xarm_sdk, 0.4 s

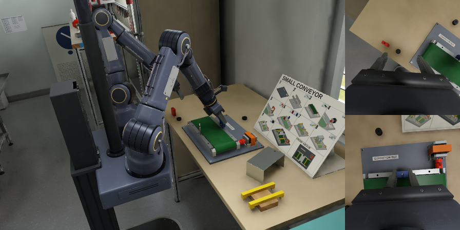R 493 43 96, 47 0 -88, 0 -100 0, 29. L 338 272 175, 40 23 -89, 50 -87 0, 82. Base. Camera -58 -1027 789, 24 85 -47, 94 -33 -11
right.set_servo_cartesian([493.5, 43.4, 96.1, -179.9, -27.9, 0.1])
right.set_gripper_position(223)
left.set_servo_cartesian([338.0, 271.9, 174.8, -179.7, -27.5, 29.7])
left.set_gripper_position(635)
base.move(0.0, 0.0, 0.0)

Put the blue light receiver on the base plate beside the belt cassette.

right.set_servo_cartesian([494.0, 43.1, 83.9, -180.0, -27.9, 0.1])
right.set_gripper_position(0)
